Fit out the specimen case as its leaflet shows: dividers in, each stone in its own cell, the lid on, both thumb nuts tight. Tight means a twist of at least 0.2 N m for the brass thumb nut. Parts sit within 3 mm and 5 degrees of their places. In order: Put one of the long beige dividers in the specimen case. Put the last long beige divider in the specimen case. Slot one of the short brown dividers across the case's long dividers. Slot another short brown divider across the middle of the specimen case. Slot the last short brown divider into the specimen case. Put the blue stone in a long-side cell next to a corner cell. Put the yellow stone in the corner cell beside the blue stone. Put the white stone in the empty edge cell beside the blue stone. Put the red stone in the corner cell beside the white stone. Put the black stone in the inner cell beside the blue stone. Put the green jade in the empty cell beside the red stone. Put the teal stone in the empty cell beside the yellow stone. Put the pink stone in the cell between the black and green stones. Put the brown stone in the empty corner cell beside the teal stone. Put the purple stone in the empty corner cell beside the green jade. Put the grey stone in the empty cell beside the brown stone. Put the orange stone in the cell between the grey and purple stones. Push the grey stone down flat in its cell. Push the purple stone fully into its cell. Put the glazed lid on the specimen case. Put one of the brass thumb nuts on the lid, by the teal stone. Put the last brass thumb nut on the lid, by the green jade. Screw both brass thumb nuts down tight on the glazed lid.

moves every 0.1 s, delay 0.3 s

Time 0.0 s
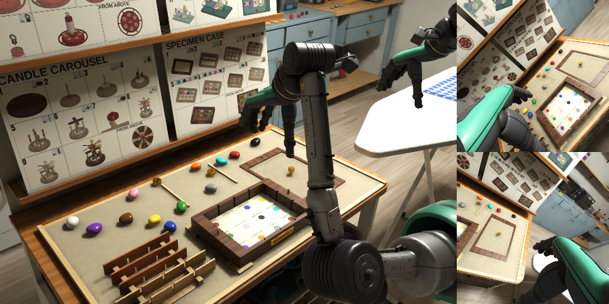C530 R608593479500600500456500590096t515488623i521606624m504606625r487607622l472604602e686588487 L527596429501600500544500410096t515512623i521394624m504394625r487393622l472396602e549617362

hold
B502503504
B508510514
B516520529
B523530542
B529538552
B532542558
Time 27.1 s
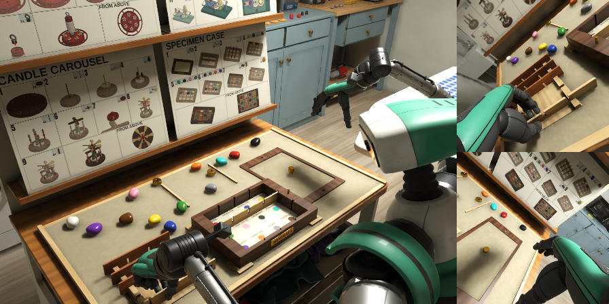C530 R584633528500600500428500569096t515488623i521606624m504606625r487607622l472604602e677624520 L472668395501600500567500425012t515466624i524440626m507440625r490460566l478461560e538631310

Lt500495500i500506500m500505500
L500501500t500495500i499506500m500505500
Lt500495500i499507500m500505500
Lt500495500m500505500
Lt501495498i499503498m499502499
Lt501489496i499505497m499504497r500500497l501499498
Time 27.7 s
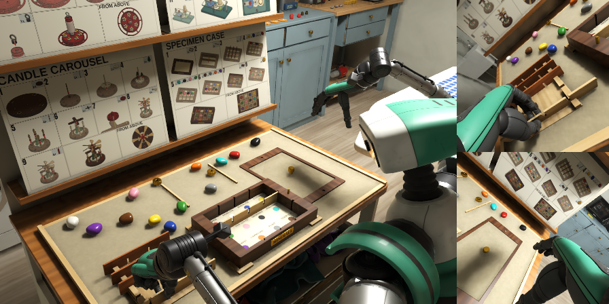C530 R584633528500600500428500569096t515488623i521606624m504606625r487607622l472604602e677624520 L472668395501600500567500425003t515462625i524445626m507445626r490460566l478461560e538631310

Lt502484493i498507496m499505496
L501498500t502485494r500500497l501500497
L501497500i498508497m500507497r500500497l501500498
L500495499r500500497l500500498
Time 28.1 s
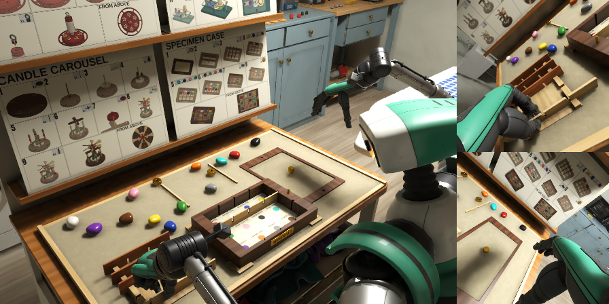C530 R584633528500600500428500569096t515488623i521606624m504606625r487607622l472604602e677624520 L472668395501600500567500425000t515461624i524446626m506446625r490460565l479461559e538631310

L500492499r500500497l500500498
L500484500
L502476501r500499497l500499498e493504503
L506467506499500500500
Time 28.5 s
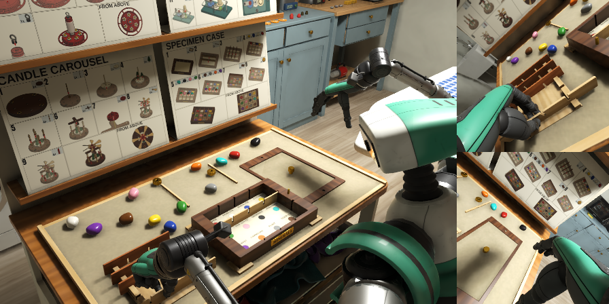C530 R584633528500600500428500569096t515488623i521606624m504606625r487607622l472604602e677624520 L472667395501600500567500425000t515460624i524446626m507446625r490460561l479460556e538631310

L512462513t501486495r500499497l500499498
L523471525499500501500
L533484535r500499498l500499498
L537494541
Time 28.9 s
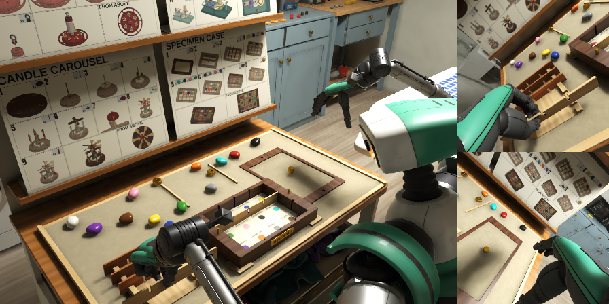C530 R584633528500600500428500569096t515488623i521606624m504606625r487607622l472604602e677624520 L473658396501600500567500425000t515460624i524446626m507446625r490460559l478460554e535632311

L537498542499500501500
L537500542r499498499
L538500541
L538500541500500500500
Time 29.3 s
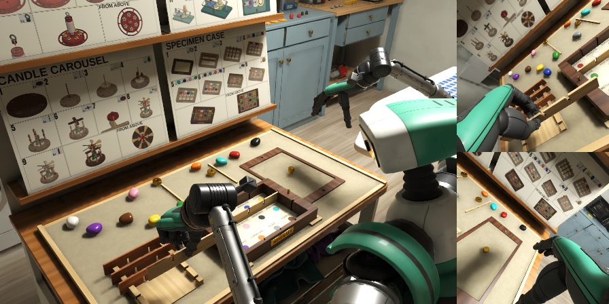C530 R584632528500600500428500569096t515488623i521606624m504606625r487607622l472604602e677624520 L487650411500600499567499425000t515460624i524447626m507446625r490459556l478458551e524633319

L538500542e456513555
L538500542499500500500
L538500541499500501500
L536504539e476501565
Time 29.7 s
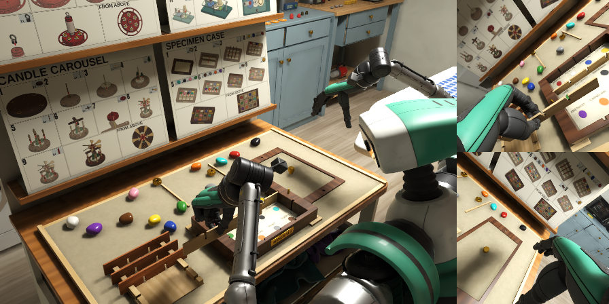C530 R584632528500600500428500569096t515488623i521606624m504606625r487607622l472604602e677624520 L501650426499600498567499425000t515460624i524447626m507446625r490457556l478458551e511637331

L532508536e485494551
L523512525500501500500e493494533
L513514514e497500515
L505510505
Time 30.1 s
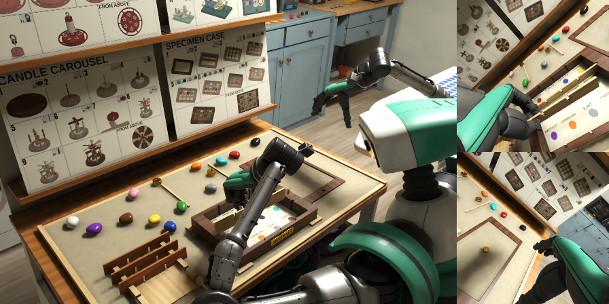C530 R583633528500600500428500569096t515488623i521606624m504606625r487607622l472604602e677624520 L519651444498600497567499426000t515460624i524447626m507446625r489457556l478458551e497639363

L502504501500500500500
hold
hold
L499500499501500502500
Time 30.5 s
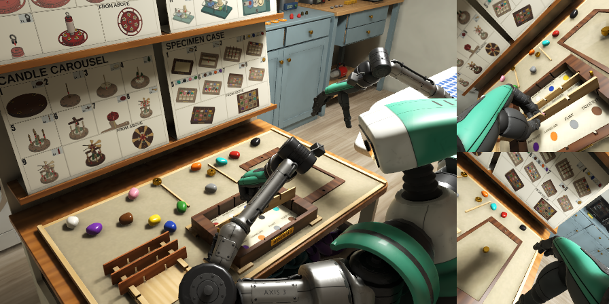C530 R583632528500600500428500569096t515488623i521606624m504606625r487607622l472604602e677624520 L524656449498600497566499425000t515460624i524447626m507446625r489457556l478458551e496639367

L499501499503500504500
L500501499503499505500
L500501499503499504500
L500502500502500503500
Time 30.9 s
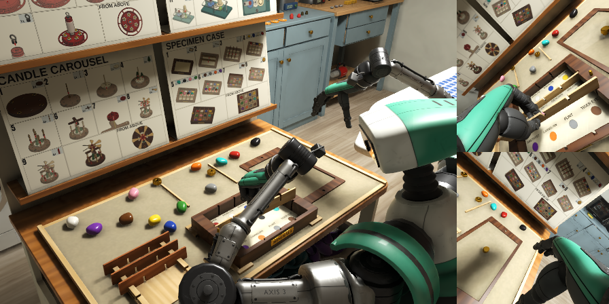C530 R584633528500600500428500569096t515488623i521606624m504606625r487607622l472604602e677624520 L524656449496600497567501425000t515460624i524447626m507446625r489457556l478458551e496639367

L500503500
L500504500
L500504499
L501503499
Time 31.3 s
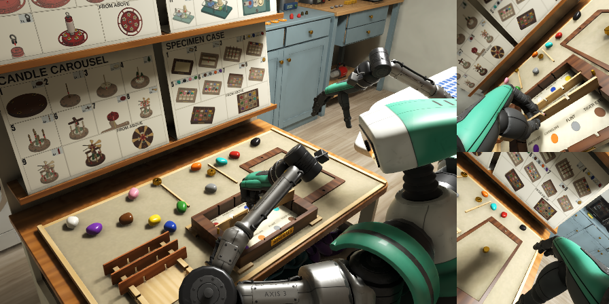C530 R584633528500600500428500569096t515488623i521606624m504606625r487607622l472604602e677624520 L524657449491600501567507426000t515460624i524447626m507446625r489457556l478458551e496640366

L502502498499500500500
L503502498
L503502498499500501500
hold
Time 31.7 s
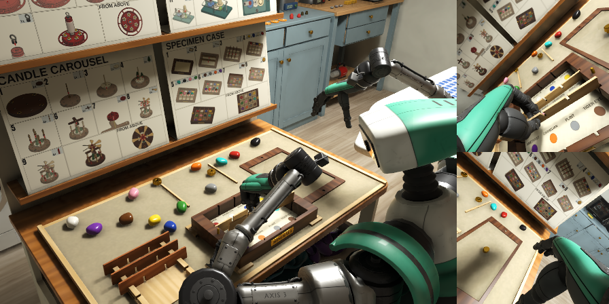C530 R584633528500600500428500569096t515488623i521606624m504606625r487607622l472604602e677624520 L524659449491600501567507426000t515460624i524447626m507446625r489457556l478458551e496640366

hold
hold
L501501502501500499500
L501502503
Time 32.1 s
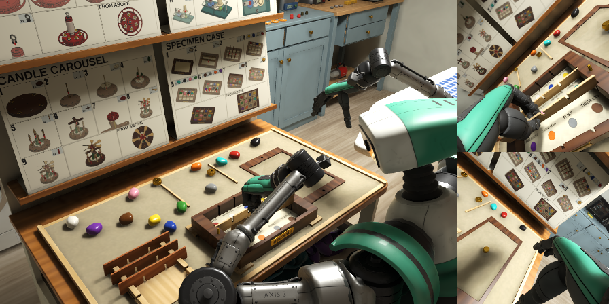C530 R584633528500600500428500569096t515488623i521606624m504606625r487607622l472604602e677624520 L524659448490599500567507426000t515460624i524446626m507446625r489457556l478458551e496640366

L500503503501499498500
L500503502502500498500
L499503501502500498500t502487495m499508496
L499502501501501499500
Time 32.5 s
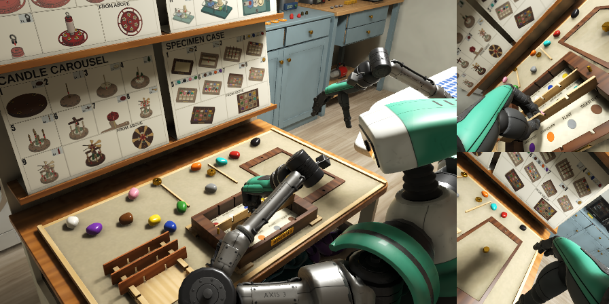C530 R583632528500600500428500569096t515488623i521606624m504606625r487607622l472604602e677624520 L524660449491600501567506426000t514461624i524447625m507446625r489457556l478458551e496641366

L499502502501501499500
L499502502501502499500i499506498
L500501501501501499500
hold
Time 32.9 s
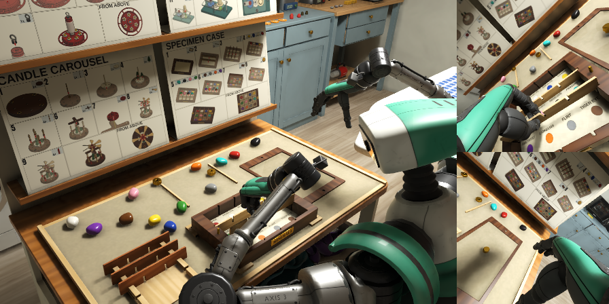C530 R583632528500600500428500569096t515488623i521606624m504606625r487607622l472604602e677624520 L524661450494600503567506426000t514461624i523447625m507447625r489457556l478458551e496642364

hold
Lt503483494i498507497m498508496
Lt504478491i498510496m498510494
hold
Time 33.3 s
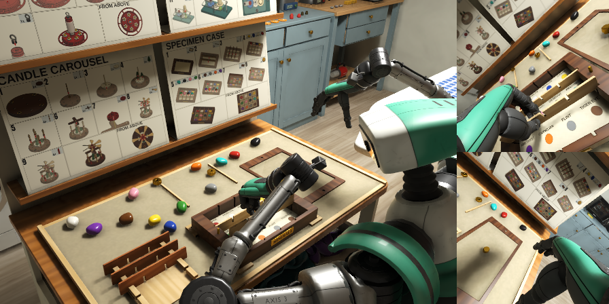C530 R583632528500600500428500569096t515488623i521606624m504606625r487607622l472604602e677624520 L524662450495600503566506425000t514461624i524447626m507447625r489457556l478458551e497642363

L500500501t504478491
hold
hold
L500502500499500499500
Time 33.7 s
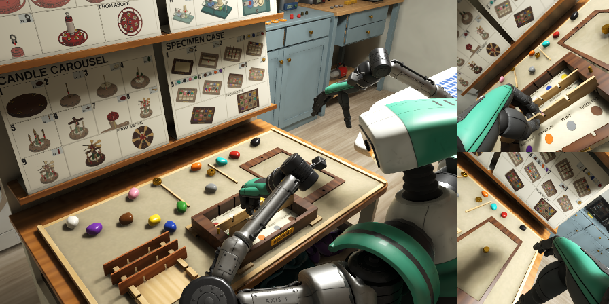C530 R584632528500600500428500569096t515488623i521606624m504606625r487607622l472604602e677624520 L524662450495600503566506425000t514461624i525447625m505447625r489457556l478458551e497642363

L499504499499500497500
L499508499498500496500
L500510499498500497500
L500512500498500498500
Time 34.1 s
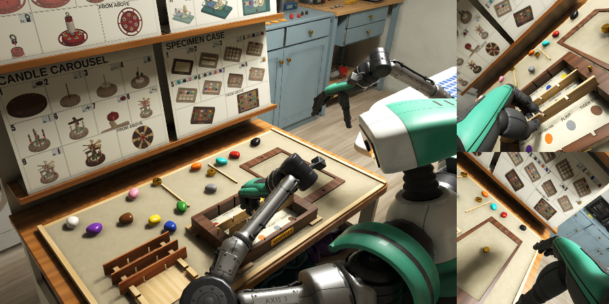C530 R584633528500600500428500569096t515488623i521606624m504606625r487607622l472604602e677624520 L524663450497600502566504425000t514461624i525447625m505447625r489457556l478458551e497643362

L500512500
L500509500499500499500
L500506500499500499500
Li496511495m500510495
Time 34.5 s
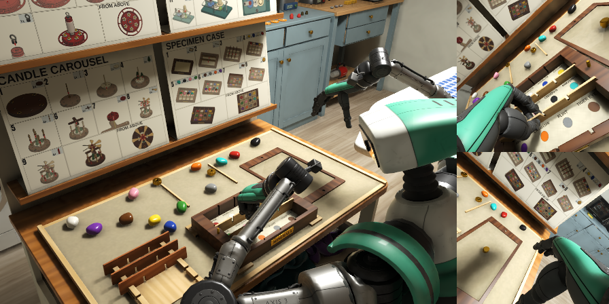C530 R584633528500600500428500569096t515488623i521606624m504606625r487607622l472604602e677624520 L524667449500600500566500425000t514461624i525447625m505447625r489457556l478458551e497644362

hold
hold
Lt502489496i499505498m500505498
L501500500t501500500i501500500m499500500
Lt500501500i501499500m499499500
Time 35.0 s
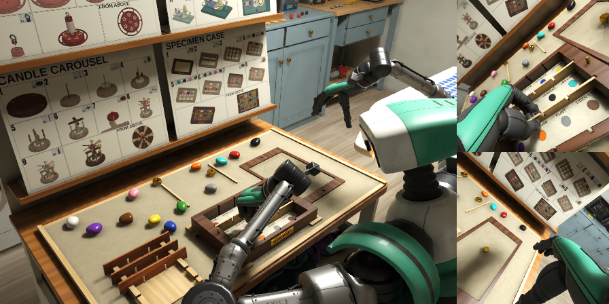C530 R584633528500600500428500569096t515488623i521606624m504606625r487607622l472604602e677624520 L524669449501600499566499425000t514461624i523447625m506447625r489457556l478458551e497645361

L500499500t500501500i500498500m499498500
L500498500t500501500i500498500m500498500
L500494500t500502500i500497500m500497500
L500486499t500504500i500497500m500497500
L498478498t501502500i500495500r500502502l500501502
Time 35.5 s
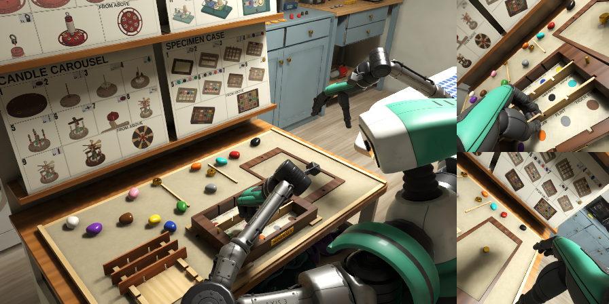C530 R583633528500600500428500569096t515488623i521606624m504606625r487607622l472604602e677624520 L524669449501600499566499425003t514463624i524446626m505445625r489457556l478458551e497645362

L488470495i500497500m501498500r500501504l501502503e501487496
L475468491t501500500m501498500r501503505l501502506e504487486
L462477486r500501506e508493473
L453488483r500500504e511499465
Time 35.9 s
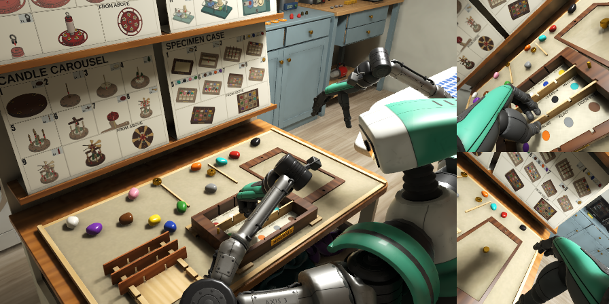C530 R584632528500600500428500569096t515488623i521606624m504606625r487607622l472604602e677624520 L523663449501600499566499425009t514466624i524442625m505442625r490458556l478459551e497643363

L448496481500500499500t500501500r500500504l500500502e513502464
L447499481i499500500r500500502l500500502e514500467
L447500481r500500502e513499473
L448499481
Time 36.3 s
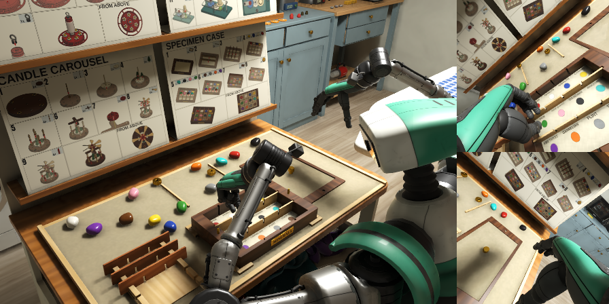C530 R584633528500600500428500569096t515488623i521606624m504606625r487607622l472604602e677624520 L509654445501600499566499425011t515466624i524440625m506440625r490460563l479461557e499640353

L448501481r500500501
L448500481
L448500481501500500500
L449501481
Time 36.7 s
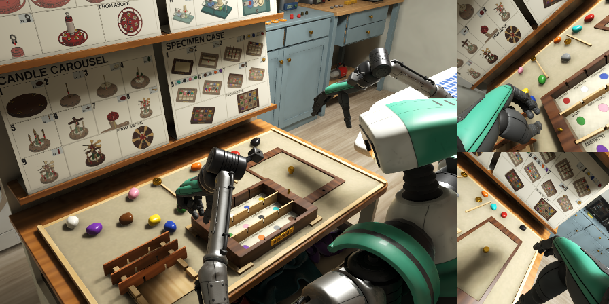C530 R584633528500600500428500569096t515488623i521606624m504606625r487607622l472604602e677624520 L487654437502600499566498425012t515467624i523440625m506440625r490460565l478461559e504640342

L453509483
L459517486
L473520491
L487519495
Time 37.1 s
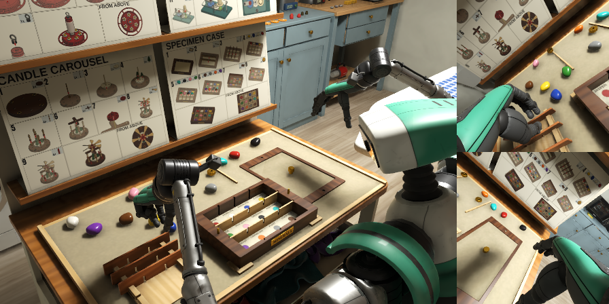C530 R584632528500600500428500569096t515488623i521606624m504606625r487607622l472604602e677624520 L462654429502600500566498425012t515467624i523440625m506440625r490460566l478461559e505641339

L497512498
hold
hold
L501503500501500500500
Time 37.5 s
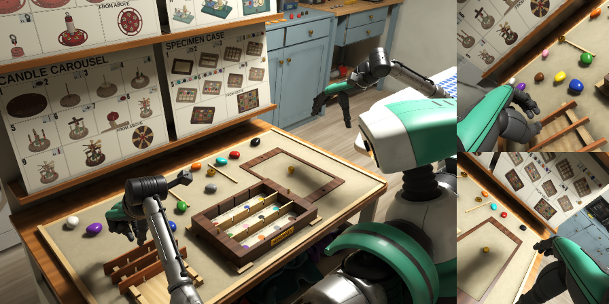C530 R583633528500600500428500569096t515488623i521606624m504606625r487607622l472604602e677624520 L453662426502600500566498425012t515467624i523440625m506440625r490460566l478461559e506642338

L501507500
L500511500501499501500
L500512500
L500510500500500500500
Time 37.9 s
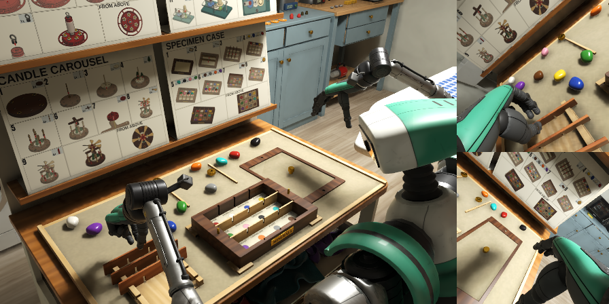C530 R584633528500600500428500569096t515488623i521606624m504606625r487607622l472604602e677624520 L453664426502600501566499425012t515467624i523440625m506440625r490460566l478461559e507642337

L500507500
hold
hold
hold
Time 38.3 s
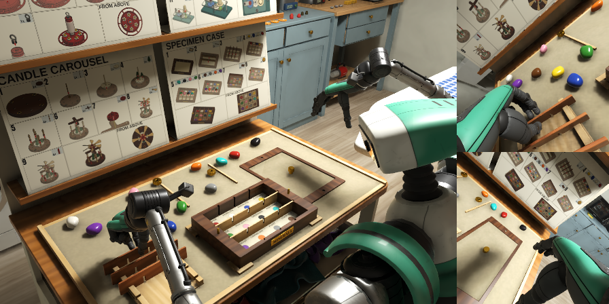C530 R584633528500600500428500569096t515488623i521606624m504606625r487607622l472604602e677624520 L453668426501600501567500426012t515467624i523440625m506440625r490460566l478461559e507642336

L501500500t500495500i500505500m500504500
L501501500
Li500506500m500504500
L500500500t500496500i500506500m500505500
Lt500496500
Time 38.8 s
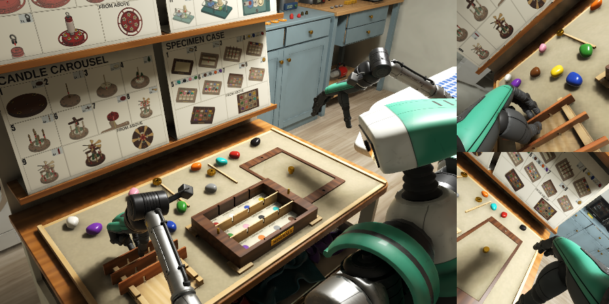C530 R584633528500600500428500569096t515488623i521606624m504606625r487607622l472604602e677624520 L453669426501600501567500426008t515465624i523442626m506442625r490460566l478461559e507642336

Lt500501500i500501499m500505500
Lt501494498i499504498m500501499
Lt501488495i499506497m500503497r500500497l501500498
L500499500t502483494i498508498m500504497
